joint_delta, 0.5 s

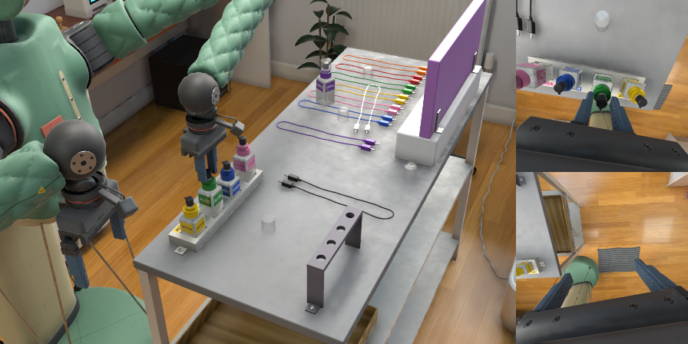R joints 110 82 -85 128 107 -107 49, 523 -444 287, 0 0 -100, 0 -100 0, 110. L joints 117 31 -110 132 104 -71 82, 510 9 141, 0 0 -100, -23 -97 0, 30. Torso joints 569. Base. Camera 1051 -1091 998, -29 76 -58, 95 32 -4

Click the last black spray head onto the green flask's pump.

L517503508498523494491501 B500500500
